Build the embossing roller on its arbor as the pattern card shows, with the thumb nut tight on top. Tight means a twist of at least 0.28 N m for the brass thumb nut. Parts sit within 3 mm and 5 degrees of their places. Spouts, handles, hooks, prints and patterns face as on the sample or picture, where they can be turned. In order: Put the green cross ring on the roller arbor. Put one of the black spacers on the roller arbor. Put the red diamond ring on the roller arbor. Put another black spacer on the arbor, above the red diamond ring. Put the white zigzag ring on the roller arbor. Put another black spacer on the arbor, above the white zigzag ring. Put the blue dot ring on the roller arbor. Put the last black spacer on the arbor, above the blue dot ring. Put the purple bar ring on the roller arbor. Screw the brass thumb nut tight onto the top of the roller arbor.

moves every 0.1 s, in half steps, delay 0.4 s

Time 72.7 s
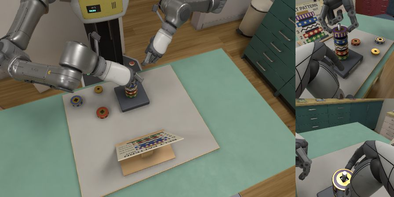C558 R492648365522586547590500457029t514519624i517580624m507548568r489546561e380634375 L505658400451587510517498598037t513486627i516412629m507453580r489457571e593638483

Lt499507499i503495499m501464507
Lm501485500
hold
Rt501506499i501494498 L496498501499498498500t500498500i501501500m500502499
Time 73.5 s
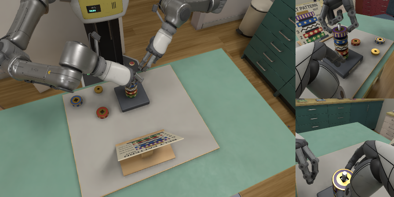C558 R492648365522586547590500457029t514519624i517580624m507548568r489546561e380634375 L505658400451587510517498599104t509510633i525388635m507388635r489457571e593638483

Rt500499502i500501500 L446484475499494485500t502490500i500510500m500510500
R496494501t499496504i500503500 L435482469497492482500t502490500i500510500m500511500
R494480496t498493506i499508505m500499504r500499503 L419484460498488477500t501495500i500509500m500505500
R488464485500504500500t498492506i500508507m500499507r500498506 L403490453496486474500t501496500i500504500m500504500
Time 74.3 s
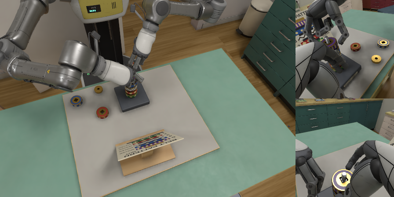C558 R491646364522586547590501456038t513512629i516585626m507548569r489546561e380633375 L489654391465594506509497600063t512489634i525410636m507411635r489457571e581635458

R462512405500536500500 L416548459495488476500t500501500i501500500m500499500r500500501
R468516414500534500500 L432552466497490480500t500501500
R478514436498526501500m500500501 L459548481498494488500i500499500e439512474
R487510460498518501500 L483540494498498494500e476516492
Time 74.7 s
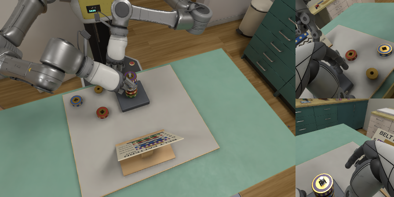C558 R484639348530585542580501440043t512510631i516592632m507547579r489543570e375627375 L466658379488599502497498600056t513485634i525412635m507413635r489457571e551630427

R496504482 L500524500e496510500
Le503504501
hold
R501498504
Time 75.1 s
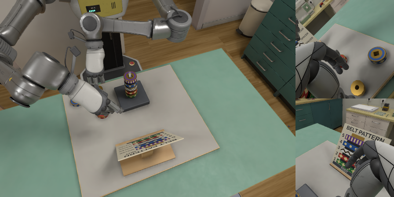C558 R478642332538585536567501426043t512510631i516592632m507547580r489543571e372627376 L454668372500600500491500600056t513485634i526412635m507413635r489457572e538631421

hold
hold
R503498503
R506498504
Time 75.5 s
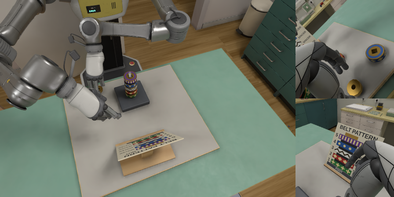C558 R477643329539585534564501423043t512510631i516592632m507547580r489543571e372627376 L454671372501600499491501600057t513485634i526412635m507413635r489457572e537631421

L501498504
hold
hold
L501516504t500498500i500501500m500501500
L501534504501500502500t501495500i500505500m500505500
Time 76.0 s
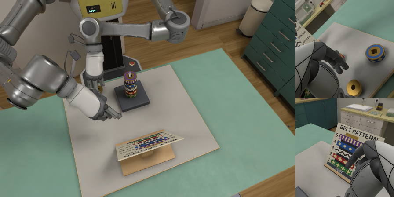C558 R478643329539585534564501423043t512510631i516592632m507547580r489543571e372627376 L454671372500600499491501600057t513485634i526412635m507413635r489457572e537631421

L501536504
L501528504t501496500i500505500m500505500
L501518504t501497500i500505500m500505500
L501510502t500497500i500505500m500505500
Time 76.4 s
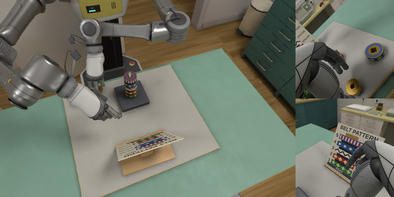C558 R478643329539585534564501423043t512510631i516592632m507547580r489543571e373627375 L454673372500600500491500600055t513485634i526413635m507413635r489457572e537632421

L503504501t500497500i500505500m500505500
Lt500497500i500505500m500505500
Lt501497500i500505500m500504500
Lt501497500i500505500m500505500
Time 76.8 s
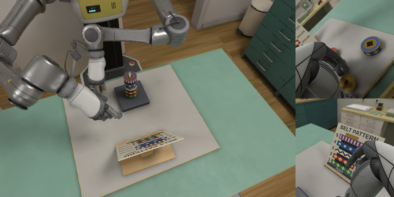C558 R478643329539585534564501423043t512510631i516592632m507547580r489543571e373627375 L454679372500600500491500600043t514479634i526420635m507420635r489457572e538637422

Lt501496500i500505500m500504500
Lt500499500i500501500m500499500
Lt501490498i499503499m500503498r500500498
Lt502480496i499508498m500508497r500500497
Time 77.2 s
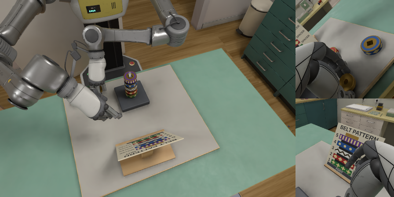C558 R478643329539585534564501423043t512510631i516592632m507547580r489543571e372627376 L454680372500600500491500600034t514476634i526426635m507426635r489457572e538637422

Lt502474493i498512497m499512496r500500497
L501496502t502476493i498512496r500500497
L501482504t502475493i498514496m500513496r500500497
L501462504500498500500t502475493r500500497
L509438501500496500500t502475492r500500497
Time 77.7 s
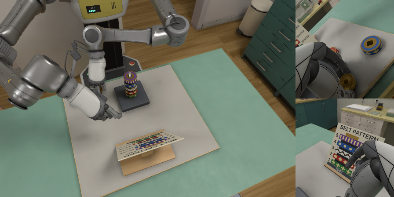C558 R478643329539585534564501423043t512510631i516592632m507547580r489543571e373627376 L454680372500600500491500600030t515474634i526427635m507428635r489457569e538637422

L520418501500494500500t502475492r500499497
L534408500500492500500t502475492m499513495r500499497e518446502
L546406498500488500500t502475493r500499497e520440503
Re508508499 L552406497500484500500t502475493e529420510
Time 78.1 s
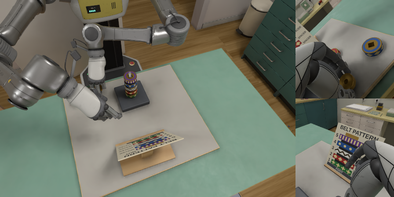C558 R478643329539585534564501423043t512510631i516592632m507547580r489544571e373627376 L454676372500600500490500600029t515474634i526428635m507428635r489457566e538636422

L557408498500484500500t502475493r500499498e537404518
L563408496499484498500t502475492r500498499e538390526
L570418497501482497500t502475492e537412531
L580432496500480500500t502475492e542448533
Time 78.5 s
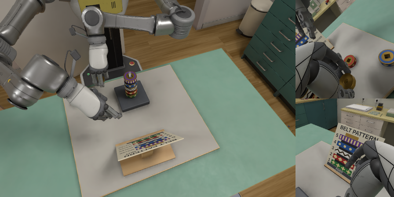C558 R478643329539585534564501423043t512510631i516592632m507547580r489543571e373627376 L462656371499600500482500598029t515474634i526428635m506428635r489455562e543620422

L590452494500482500500t502475493e548476536
L595472492500484500500t501475493
L589488492500486500500t501475493
L567498496500488500500t501475493
